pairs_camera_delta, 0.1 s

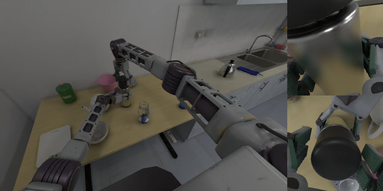R -141 -104 802, -1 75 66, -89 -30 33, 85. L -137 -21 889, 52 -29 81, 84 36 -41, 73. Camera 1528, 0 -75 -66

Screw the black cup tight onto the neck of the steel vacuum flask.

R: position x=+0 y=+0 z=+0 rotation rx=+0.0 ry=+0.1 rz=+0.1 | L: position x=+0 y=+0 z=+0 rotation rx=+0.1 ry=-0.1 rz=+0.1 grip=-15
